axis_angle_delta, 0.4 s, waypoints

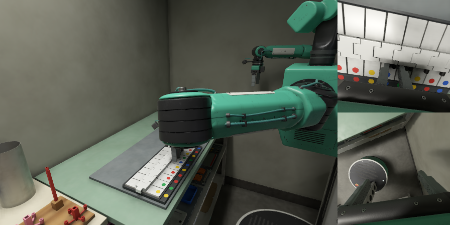R 360 -451 267, 0 0 -100, 0 -100 0, 110. L 485 324 42, 0 -1 -100, 17 -98 1, 21. Base. Camera 84 869 465, 59 -75 -30, -79 -61 -4

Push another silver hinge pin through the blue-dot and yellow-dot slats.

right position: 0.0 0.1 0.0; rotation: -0.41 -0.91 0.00 0.1
left position: 0.0 0.0 1.0; rotation: 0.35 -0.85 -0.40 0.6; gripper: 2.1
base: 0.0 0.0 0.0
